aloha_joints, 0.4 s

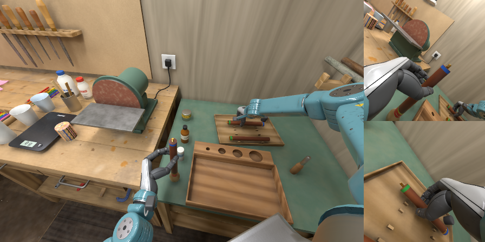R joints 85 59 -122 67 46 -29 72, 545 -553 30, -2 -15 -99, 91 -41 4, 18, tips 15 29 124, 22 62 125, 4 63 125. L joints 16 17 -65 114 -50 -40 151, 395 -100 184, 34 -94 -9, -94 -34 0, 19, tips 16 -28 124, 22 -62 126, 4 -63 125. Torso joints 340. Base. Head -22 44. Camera 133 -31 600, 67 -27 -69, -38 -93 0
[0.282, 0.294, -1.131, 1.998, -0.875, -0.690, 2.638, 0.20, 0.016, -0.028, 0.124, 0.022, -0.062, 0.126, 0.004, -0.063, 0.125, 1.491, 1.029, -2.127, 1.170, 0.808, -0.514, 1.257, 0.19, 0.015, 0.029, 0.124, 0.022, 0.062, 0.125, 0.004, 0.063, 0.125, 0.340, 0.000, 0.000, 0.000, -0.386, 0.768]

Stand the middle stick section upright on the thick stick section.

[0.281, 0.293, -1.130, 1.993, -0.881, -0.688, 2.639, 0.04, 0.016, -0.067, 0.106, 0.019, -0.034, 0.112, 0.005, -0.049, 0.119, 1.661, 1.206, -2.120, 1.394, 1.026, -0.488, 0.965, 0.03, 0.017, 0.048, 0.118, 0.021, 0.050, 0.121, 0.004, 0.056, 0.122, 0.340, 0.000, 0.000, 0.000, -0.386, 0.768]
